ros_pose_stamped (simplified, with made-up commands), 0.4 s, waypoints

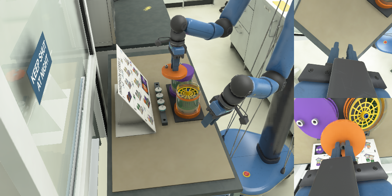R 554 56 229, 7 3 -100, -11 99 2, 15. L 488 436 219, 38 -20 -90, -84 -48 -24, 25. Base. Camera 765 1216 1026, -4 -77 -64, -99 10 -5
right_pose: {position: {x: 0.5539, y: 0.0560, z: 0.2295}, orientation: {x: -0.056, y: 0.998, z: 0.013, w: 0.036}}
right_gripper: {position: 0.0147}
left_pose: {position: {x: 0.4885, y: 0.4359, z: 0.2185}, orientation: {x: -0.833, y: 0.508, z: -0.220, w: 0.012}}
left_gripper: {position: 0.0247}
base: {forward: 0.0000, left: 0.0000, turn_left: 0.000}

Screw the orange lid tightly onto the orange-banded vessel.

right_pose: {position: {x: 0.4963, y: 0.1206, z: 0.2072}, orientation: {x: -0.169, y: 0.985, z: 0.008, w: 0.019}}
right_gripper: {position: 0.0000}
left_pose: {position: {x: 0.4882, y: 0.4358, z: 0.2187}, orientation: {x: -0.833, y: 0.508, z: -0.220, w: 0.012}}
base: {forward: 0.0000, left: -0.0001, turn_left: 0.000}
